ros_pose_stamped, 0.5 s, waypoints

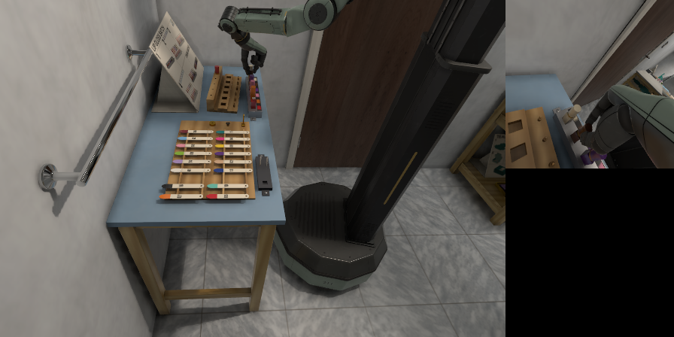R 522 -255 860, 1 -1 -100, -72 -69 -1, 5, tips 19 39 148, 21 73 150, 8 54 76, -14 51 67. Base. Camera 328 937 1415, 9 -71 -69, -98 -18 6
pose: {position: {x: 0.5221, y: -0.2553, z: 0.8597}, orientation: {x: 0.921, y: -0.391, z: 0.008, w: 0.001}}
gripper: {position: 0.0050}
thumb: {thumb_x: 0.0194, thumb_y: 0.0393, thumb_z: 0.1485}
index: {index_x: 0.0211, index_y: 0.0728, index_z: 0.1497}
middle: {middle_x: 0.0085, middle_y: 0.0539, middle_z: 0.0759}
ring: {ring_x: -0.0142, ring_y: 0.0512, ring_z: 0.0670}
base: {forward: 0.0000, left: 0.0000, turn_left: 0.000}

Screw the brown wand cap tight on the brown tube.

pose: {position: {x: 0.5211, y: -0.2553, z: 0.8597}, orientation: {x: 0.825, y: -0.565, z: 0.002, w: -0.001}}
gripper: {position: 0.0000}
thumb: {thumb_x: 0.0211, thumb_y: 0.0507, thumb_z: 0.1449}
index: {index_x: 0.0226, index_y: 0.0615, index_z: 0.1460}
middle: {middle_x: 0.0084, middle_y: 0.0539, middle_z: 0.0760}
ring: {ring_x: -0.0137, ring_y: 0.0510, ring_z: 0.0673}
base: {forward: 0.0001, left: 0.0000, turn_left: 0.000}
